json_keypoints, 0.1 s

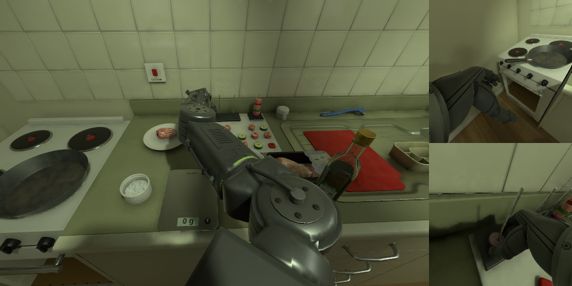R 558 -714 33, 40 -9 -91, -24 -97 -1, 20, tips 12 15 104, 12 59 105, 5 38 53, -9 35 47, -18 35 43. L 459 294 211, 9 -46 -88, -98 -18 0, 72, tips 13 3 104, 18 -82 105, 4 -82 105, -11 -82 102, -23 -83 89. Base. Head -58 40. Camera 99 -72 498, 41 -65 -64, -85 -53 0
{"right": {"points": [510.3, -703.1, 142.5, 562.6, -694.7, 32.9, 552.8, -734.0, 32.7], "thumb": [12.5, 15.0, 104.4], "index": [12.3, 58.5, 105.2], "middle": [5.3, 37.6, 52.7], "ring": [-8.7, 35.2, 47.4], "little": [-18.2, 35.0, 43.0]}, "left": {"points": [448.4, 349.9, 316.7, 413.5, 286.0, 210.8, 504.4, 302.6, 211.1], "thumb": [12.7, 3.0, 104.2], "index": [18.0, -82.0, 104.9], "middle": [3.6, -82.0, 105.2], "ring": [-10.9, -82.1, 102.0], "little": [-23.2, -82.5, 88.7]}, "base": [0.0, 0.0, 0.000], "head": [-1.011, 0.696]}

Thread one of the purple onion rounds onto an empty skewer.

{"right": {"points": [510.4, -703.2, 141.6, 561.0, -701.5, 32.0, 554.5, -727.4, 31.9], "thumb": [12.5, 15.9, 104.4], "index": [12.3, 57.5, 105.2], "middle": [5.2, 37.1, 53.4], "ring": [-8.9, 35.4, 47.2], "little": [-17.9, 35.0, 42.9]}, "left": {"points": [448.3, 349.9, 316.8, 413.4, 285.9, 210.9, 504.3, 302.6, 211.2], "index": [18.1, -81.8, 104.9], "middle": [3.6, -82.6, 105.2], "little": [-23.1, -82.7, 88.6]}, "head": [-1.009, 0.697]}
